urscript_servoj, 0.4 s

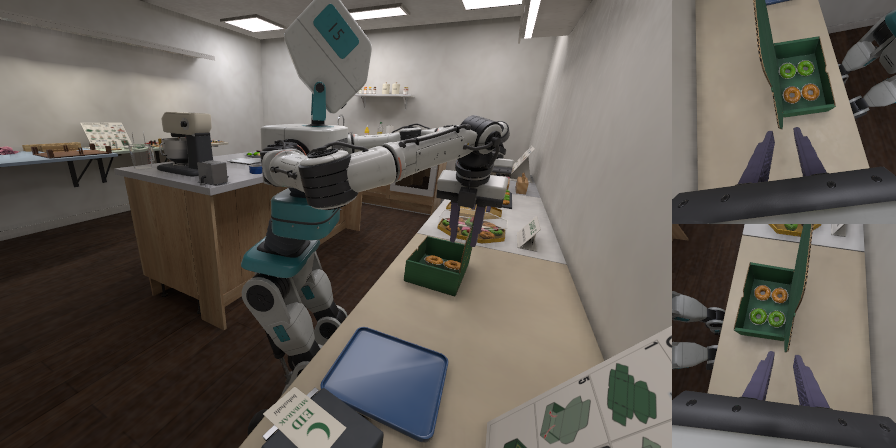R joints 97 55 -82 92 107 -86 -35, 511 -225 1022, 11 36 -93, 96 -28 0, 35. L joints 98 14 -90 33 115 -96 -84, 612 126 1010, -10 -36 -93, -96 28 0, 35. Torso joints 338. Base. Camera 374 -955 1290, -22 91 -34, 97 25 4
servoj([1.6907, 0.9533, -1.4245, 1.6073, 1.8690, -1.4968, -0.6041]) # right
rq_move(186) # right
servoj([1.7177, 0.2452, -1.5729, 0.5743, 2.0061, -1.6798, -1.4693]) # left
rq_move(185) # left
set_torso([0.338])
set_base([0.000, 0.000, 0.0000])

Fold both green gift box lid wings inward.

servoj([1.6198, 0.9218, -1.5015, 1.6338, 1.8148, -1.3560, -0.5868]) # right
rq_move(255) # right
servoj([1.6575, 0.2719, -1.6169, 0.6891, 2.0227, -1.5671, -1.4229]) # left
rq_move(255) # left
set_base([0.000, 0.000, -0.0002])
